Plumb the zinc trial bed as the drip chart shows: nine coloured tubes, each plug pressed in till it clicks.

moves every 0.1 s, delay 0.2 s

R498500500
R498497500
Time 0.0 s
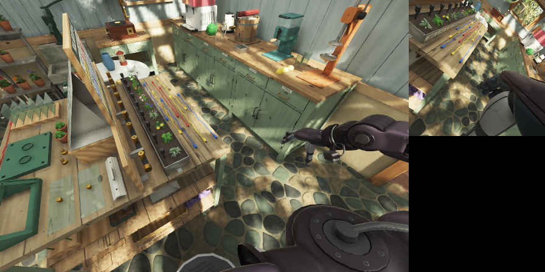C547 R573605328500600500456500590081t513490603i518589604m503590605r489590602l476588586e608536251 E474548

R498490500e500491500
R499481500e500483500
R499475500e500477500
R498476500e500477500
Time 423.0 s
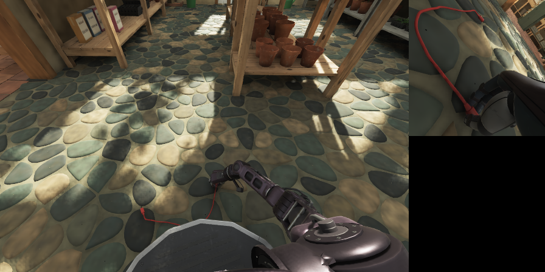C548 R514695338499599512400499501008t514527604i521549606m505547605r492534550l482533545e561618284 E483549

R500471501498505502500t500510497i498493497m500494497
R500466500497508503500i498493498
R500461499496511505500r499501499l500501499
R501458500495513507500t500512497m500493497
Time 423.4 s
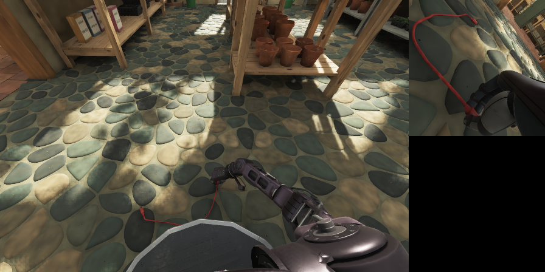C548 R515687337499599510400498506008t513526604i521547605m505547605r492535548l482534543e567616282 E483549

R502455500494515508500t500514496i497492497
R502452499493516508500t501516495i497491496m499492496r500501499
R501451499493516509500m499492496
R502450498493516510500r500501500
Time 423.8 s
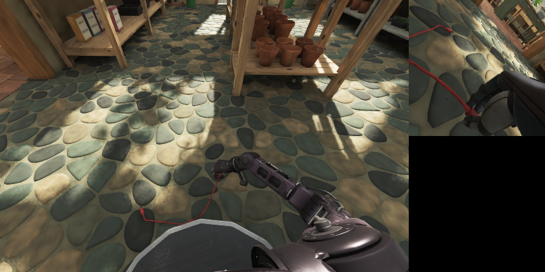C548 R516670337491599504404490525008t513526604i520547606m506547605r491535547l482535543e576612279 E483549

R502449498493516511500
R502447498493516511500
R502446499494515512500
R503445498494514512500
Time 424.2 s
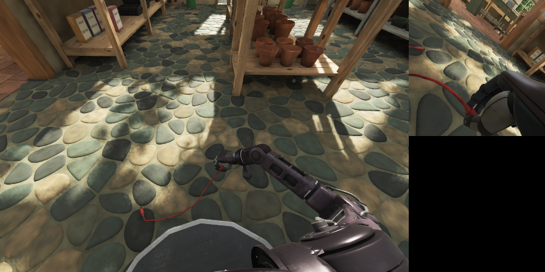C548 R516650336478598499413481547008t513526604i520547606m505546605r491536547l482535543e585606276 E483549

R503444498493513513500
R502443498493512513500
R502444498493511513500
R502445497493510513500
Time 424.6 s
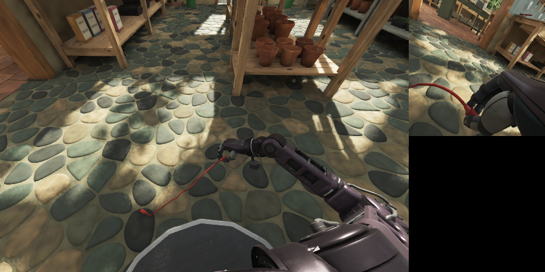C548 R517628335462592496428473564008t513526604i520547606m505546605r491536547l482535543e593600273 E483549

R502445498494508513500
R502447498494507513500
R502448498493505513500t500516495i499492497e505490502
R502449498493504513500
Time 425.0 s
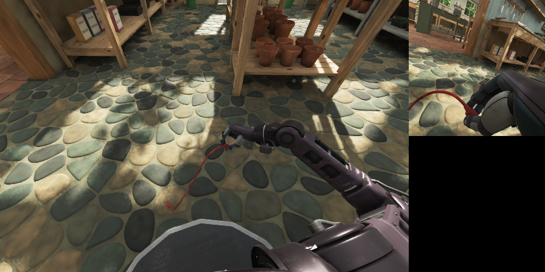C548 R517606335446584494442468575008t513526604i520547606m505546605r491536547l482535543e598593273 E483549

R502451499493502512500
R501453499493501511500t501513496i498494498m500493497
R501455499493500511500t501512496i498495498m500494497
R501457499494499510500
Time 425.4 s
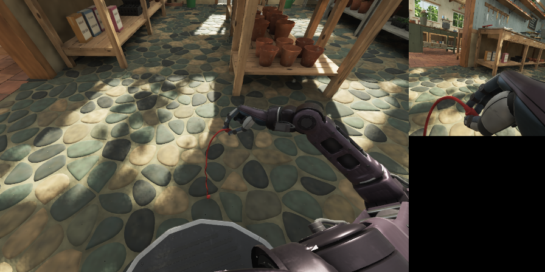C548 R518585334432573490452467581008t512526604i521546605m505547605r491536547l482535543e600589274 E483549

R501459500494498509500t500511497
R500462501495498507500
R500465501495498506500
R500468500496498505500
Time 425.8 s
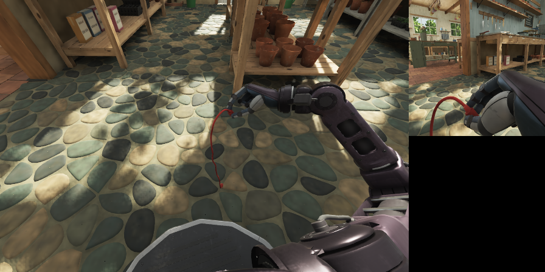C548 R518568333424562483455468583009t512525604i520547606m505547605r491536547l482535543e601583278 E483549

R500470500496498504500
R499473500498499503500
R499476500498499502500
R499482500
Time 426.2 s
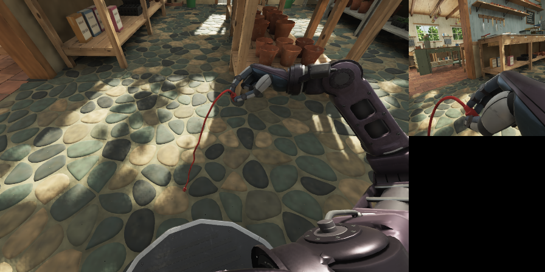C548 R518557333421557478454470584009t512525604i520547605m505547605r491536547l482535543e601577283 E483549

R500487500499500501500
R500493500500500501500
R499497500
hold
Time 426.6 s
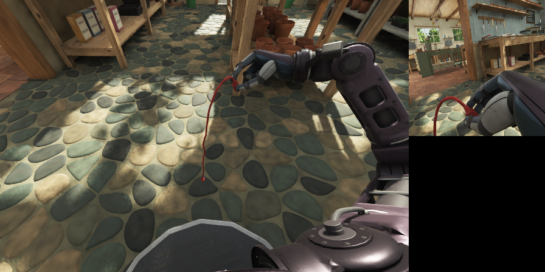C548 R518549333420555476454470584009t512525604i520547605m505547605r491536547l482535543e601573286 E483549

Rt501512497i499495499
hold
hold
hold
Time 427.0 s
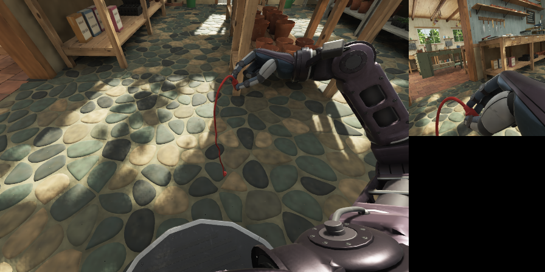C548 R518548333420555476454470584009t512525604i520547606m505547605r491536547l482535543e601572286 E483549

hold
hold
R499500499
hold
